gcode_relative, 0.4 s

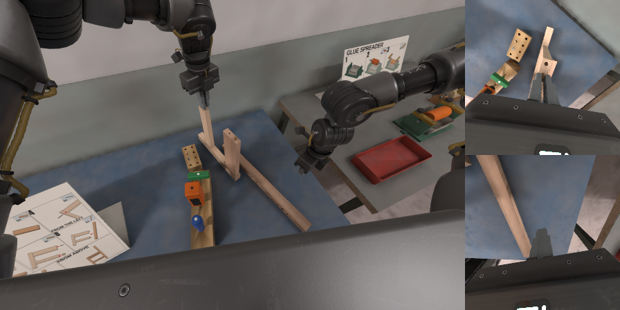R 369 -298 135, 0 0 -100, 52 -85 1, 0. L 599 22 282, 0 0 -100, 56 -83 0, 6. Base. Camera 121 -10 658, 55 -8 -83, -14 -99 0

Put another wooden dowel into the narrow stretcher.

T2 G91 G1 X0.4 Y0.6 Z-5.2 A0.0 B0.0 C0.0 S0.0
